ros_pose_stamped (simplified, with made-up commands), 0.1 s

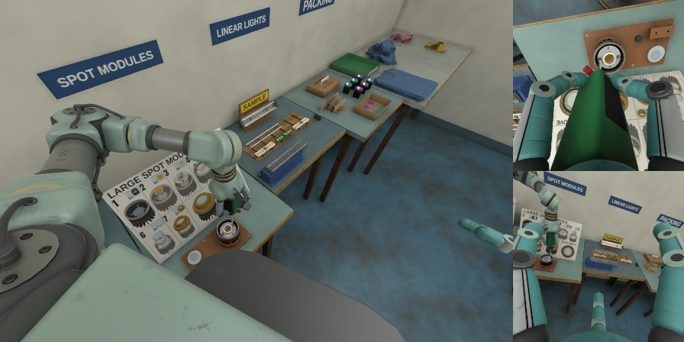R 386 -219 485, 43 90 -8, 87 -44 -22, 142, tips 0 -82 147, 71 41 147, -71 41 147. L 363 247 196, 0 0 -100, -100 -4 0, 41, tips 0 26 145, 23 -11 146, -29 -16 146. Base. Head 25 50. Camera 95 33 757, 58 27 -77, 42 -91 0
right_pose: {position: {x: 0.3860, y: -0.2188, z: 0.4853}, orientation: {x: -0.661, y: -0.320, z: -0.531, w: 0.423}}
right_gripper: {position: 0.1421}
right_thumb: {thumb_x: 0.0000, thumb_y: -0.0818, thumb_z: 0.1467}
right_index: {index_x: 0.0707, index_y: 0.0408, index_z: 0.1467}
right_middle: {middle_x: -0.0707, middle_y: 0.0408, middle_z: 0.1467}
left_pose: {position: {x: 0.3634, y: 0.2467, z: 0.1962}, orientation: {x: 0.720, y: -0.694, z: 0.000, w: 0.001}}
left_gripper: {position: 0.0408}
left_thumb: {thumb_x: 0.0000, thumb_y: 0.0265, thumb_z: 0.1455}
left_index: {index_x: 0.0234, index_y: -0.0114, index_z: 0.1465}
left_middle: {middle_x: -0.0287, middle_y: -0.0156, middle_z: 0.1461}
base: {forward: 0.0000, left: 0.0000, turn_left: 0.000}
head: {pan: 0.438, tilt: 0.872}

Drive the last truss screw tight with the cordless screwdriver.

right_pose: {position: {x: 0.3858, y: -0.2188, z: 0.4854}, orientation: {x: -0.661, y: -0.320, z: -0.530, w: 0.424}}
left_pose: {position: {x: 0.3636, y: 0.2463, z: 0.1890}, orientation: {x: 0.719, y: -0.695, z: 0.000, w: 0.001}}
left_gripper: {position: 0.0260}
left_thumb: {thumb_x: 0.0020, thumb_y: 0.0028, thumb_z: 0.1345}
left_index: {index_x: -0.0038, index_y: 0.0033, index_z: 0.1306}
left_middle: {middle_x: -0.0037, middle_y: 0.0021, middle_z: 0.1330}
base: {forward: -0.0001, left: 0.0000, turn_left: 0.000}
